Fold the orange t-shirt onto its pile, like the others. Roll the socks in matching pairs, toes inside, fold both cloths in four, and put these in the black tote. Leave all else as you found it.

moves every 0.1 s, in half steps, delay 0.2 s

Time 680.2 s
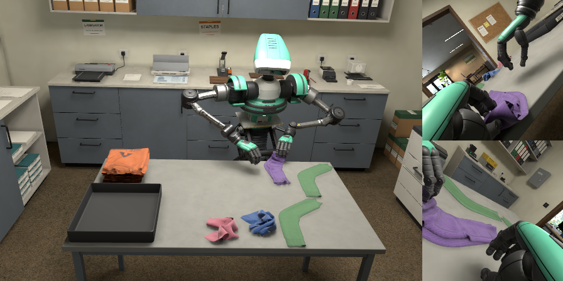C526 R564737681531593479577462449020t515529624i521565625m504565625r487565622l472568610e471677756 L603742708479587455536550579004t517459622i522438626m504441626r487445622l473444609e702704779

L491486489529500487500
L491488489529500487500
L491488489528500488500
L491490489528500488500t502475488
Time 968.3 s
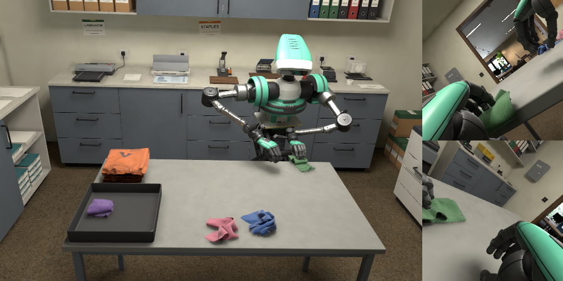C526 R591736685526594478573466441026t515527624i521567625m504567625r487568621l473570610e500675762 L630750711506570429495571570047t515483624i521421625m504421625r487423621l473422609e707708756

L501504497486500499500t500493499i500505499m500502500r500504500l500503500
Lt500499500i500502500m500501500r500501500l499500500
Lt500497500i500502500r500503500l500502500
Lt501491499i500506500m500503500r500503500l500503500
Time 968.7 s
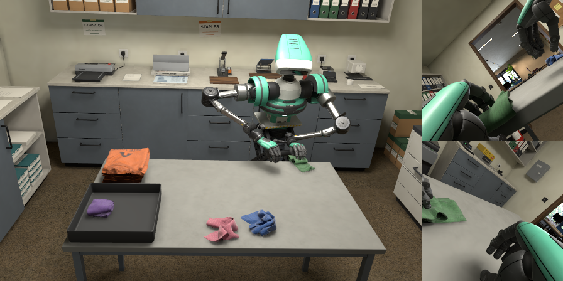C526 R591736685526594478573466441026t515527624i521567625m504567625r487568621l473570610e500675762 L631750710507558419496581558039t515478624i521425625m504424625r487427622l473425609e706714760

Lt500501500i500501500m500500501r501500500l500499500
Lt500495499i500504499m500502500r500503500l500502500
Lt499504501i500503500m500502500r500501500l501500500
L500500500t499500500i500501500m500501500r500503500l500502500e504508507
